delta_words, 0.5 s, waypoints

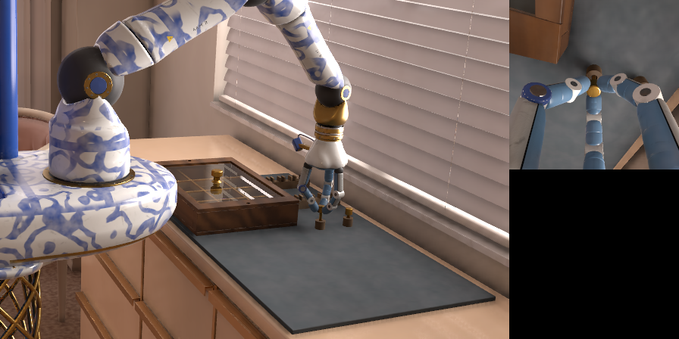R 181 554 1693, -1 100 0, 98 1 19, 10, tips 0 -14 146, 11 6 146, -11 6 146. Base. Camera 614, 2 27 96, 100 -7 0

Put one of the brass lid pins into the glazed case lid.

R left 30 up 56 away 26 tipaway 0 close 10t500510495i487493492m513492492 B500500500
